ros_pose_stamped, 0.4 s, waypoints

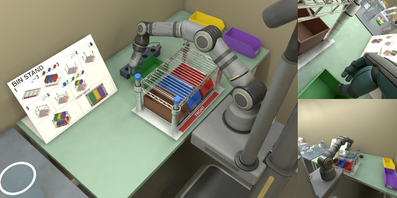R 573 78 94, 1 -16 -99, -2 99 -16, 16, tips 13 25 105, 18 53 105, 4 53 105. Base. Camera -201 884 1146, 44 -51 -74, -75 -66 1
pose: {position: {x: 0.5733, y: 0.0782, z: 0.0943}, orientation: {x: -0.009, y: 0.997, z: -0.080, w: 0.003}}
gripper: {position: 0.0156}
thumb: {thumb_x: 0.0127, thumb_y: 0.0250, thumb_z: 0.1045}
index: {index_x: 0.0176, index_y: 0.0533, index_z: 0.1054}
middle: {middle_x: 0.0036, middle_y: 0.0531, middle_z: 0.1049}
base: {forward: 0.0000, left: 0.0000, turn_left: 0.000}

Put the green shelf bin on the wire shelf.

pose: {position: {x: 0.5730, y: 0.0784, z: 0.0611}, orientation: {x: -0.008, y: 0.997, z: -0.080, w: 0.003}}
gripper: {position: 0.0158}
thumb: {thumb_x: 0.0128, thumb_y: 0.0246, thumb_z: 0.1046}
middle: {middle_x: 0.0036, middle_y: 0.0533, middle_z: 0.1050}
